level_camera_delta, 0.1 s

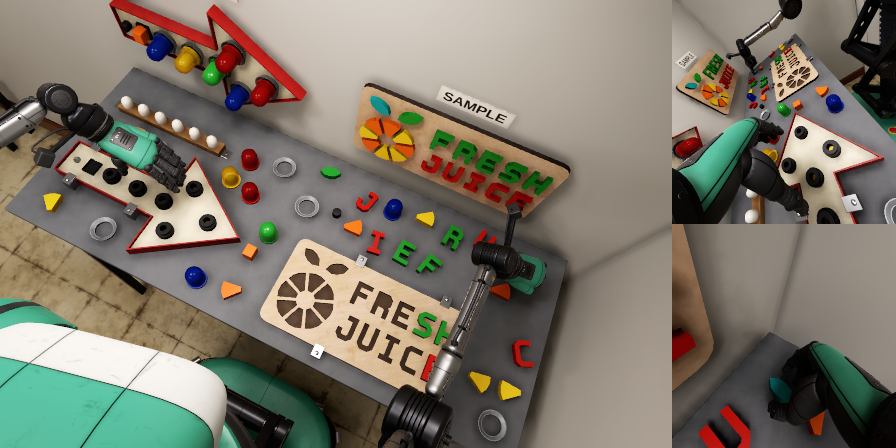R 476 932 323, 13 94 33, 95 -2 -32, 30, tips 15 16 124, 15 78 126, 6 43 74, -10 40 66, -21 39 60. L -332 813 454, 1 100 1, -96 1 27, 96, tips 15 12 123, 21 -106 124, 4 -106 125, -13 -107 122, -28 -104 102. Base. Camera 960, 6 91 41, 100 -7 0

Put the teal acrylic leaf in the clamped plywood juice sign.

R499509500500500500492t501509499i501490499m500500498r500500498l500501498 L500500500 B500500500
